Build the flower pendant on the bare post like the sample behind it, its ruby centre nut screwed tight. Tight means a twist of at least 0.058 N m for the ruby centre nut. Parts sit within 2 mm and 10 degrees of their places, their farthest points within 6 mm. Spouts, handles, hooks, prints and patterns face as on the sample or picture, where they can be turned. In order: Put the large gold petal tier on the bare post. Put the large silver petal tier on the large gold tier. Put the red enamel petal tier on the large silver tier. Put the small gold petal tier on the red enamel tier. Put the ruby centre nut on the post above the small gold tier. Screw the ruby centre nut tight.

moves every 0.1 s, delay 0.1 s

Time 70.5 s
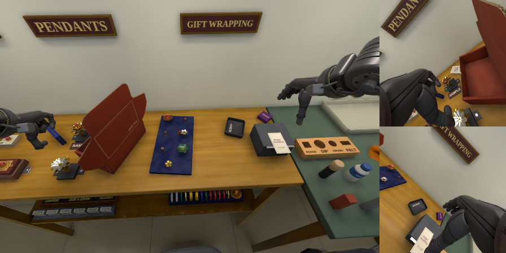C549 R569575333500600500490500600081t513490603i518589604m503590605r489590602l476588586e627542259 L402589321500600500518500402029t513489591i513432591m505463563r492467555l482467550e371550229

L541441517500492500500e508466548
L545446520500492500500e514456551
L551456524500492500500e523447555
L556464527500492500500e531440554
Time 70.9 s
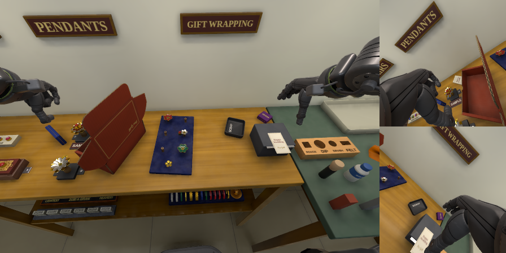C549 R569575333500600500490500600081t513490603i518589604m503590605r489590602l476588586e627542259 L415570327500600500527500404029t513489591i513432591m505463563r492467555l482467550e373540244

L560475531500491500500e542435554
L562484533500491500500e552434552
L563492534500490500500e562436549
L564496535501490500500e570443545
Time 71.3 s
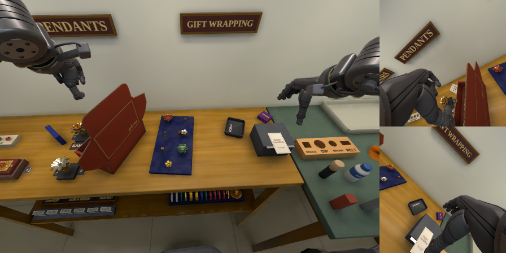C549 R569575333500600500490500600081t513490603i518589604m503590605r489590602l476588586e627542259 L434563337500600499536499407029t513489591i513432591m505463563r492467555l482467550e384520261

L563498535501491500500e572458544
L563500536501491500500e572473544
L563504537501491499500e575483542
L561511537501491499500e574494540
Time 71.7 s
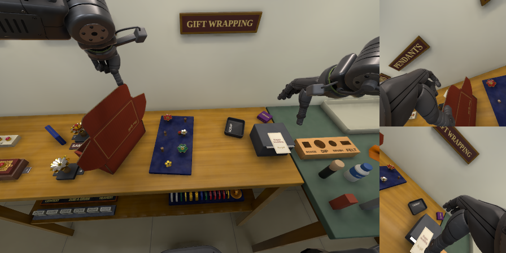C549 R569575333500600500490500600081t513490603i518589604m503590605r489590602l476588586e626542259 L454562349500600499546500411029t513489591i513432591m505463563r492467555l482467550e406505276

L555523537501492499500e568508539
L546535535501492499500e556524540
L533549532501493499500
L521560528501493499500
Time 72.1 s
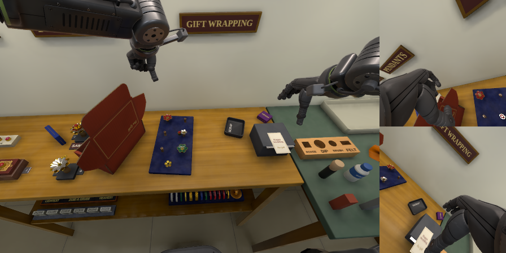C549 R568575333500600500490500600081t513490603i518589604m503590605r489590602l476588586e626542259 L471569361500600500555500416029t513489591i513432591m505463563r492467555l482467550e428505288

L510568524501493499500
L503571520501493499500
L499573518501493500500e515554524
L497573517500494500500
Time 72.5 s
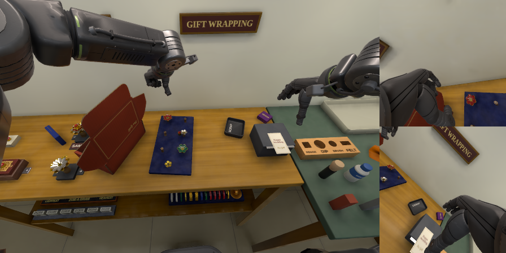C549 R568575333500600500490500600081t513490603i518589604m503590605r489590602l476588586e626542259 L476590369500600500562500421029t513489591i513432591m505463563r492467555l482467550e438518299

L497571516500495500500e513560518
L497568514500495499500e512560514
L497560511e511554510
L497550507501497500500e509547506
